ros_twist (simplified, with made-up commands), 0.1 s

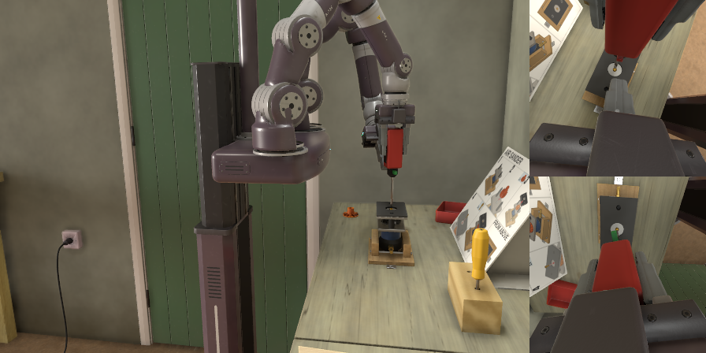R 325 44 297, -1 0 -100, -97 -26 1, 46. L 305 107 245, 17 -64 -75, -96 -27 0, 0. Base. Camera 289 -1278 518, -23 95 -22, 97 23 -3

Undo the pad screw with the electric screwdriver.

right_twist: {linear: {x: 0.000, y: 0.000, z: 0.000}, angular: {x: 0.00, y: 0.00, z: 0.00}}
right_gripper: {position: 0.036}
left_twist: {linear: {x: 0.000, y: 0.000, z: 0.000}, angular: {x: 0.00, y: 0.00, z: 0.00}}
left_gripper: {position: 0.000}
cmd_vel: {linear: {x: 0.000, y: 0.000}, angular: {z: 0.00}}
